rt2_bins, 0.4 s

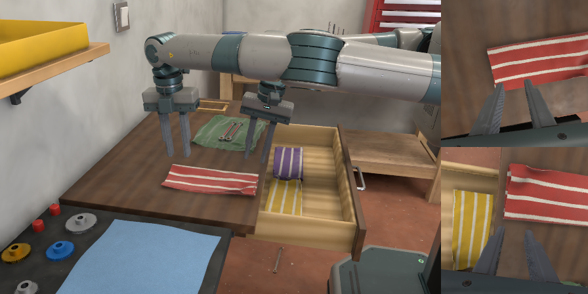R 582 184 871, 17 3 -99, 99 -1 17, 34. L 770 274 908, -8 -3 -100, -100 1 8, 34. Base. Camera 492 1058 1333, 19 -88 -45, -98 -21 1

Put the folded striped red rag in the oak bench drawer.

0 127 159 118 130 134 129 187 132 133 125 127 127 128 187 128 128 128
